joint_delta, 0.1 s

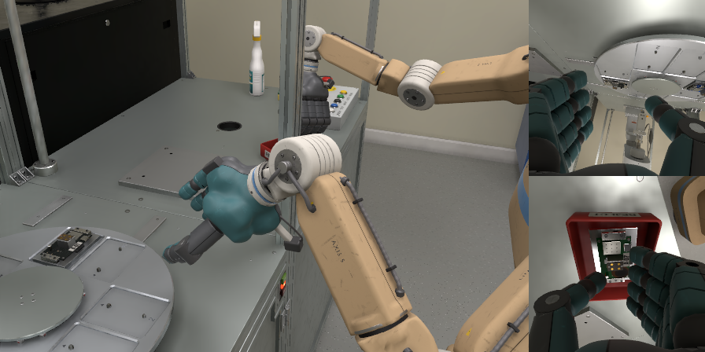R joints 56 39 50 45 -106 -152, 667 -414 77, 5 23 -97, -84 53 8, 32, tips 0 -30 180, 43 28 183, 14 28 183, -14 28 183, -43 28 183. L joints 29 40 118 40 -87 -59, 638 288 193, 73 -16 -66, 4 98 -20, 83, tips 0 57 181, 43 -52 183, 14 -52 183, -14 -52 183, -43 -52 183. Torso joints 438. Camera 295 903 665, 30 -83 -47, -94 -34 1

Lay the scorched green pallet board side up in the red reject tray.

R494520552531484524533t500481500i500518500m500518500r500518500l500518500 L500500500500500500499t500499500i500500500m500500500r500500500l500500500
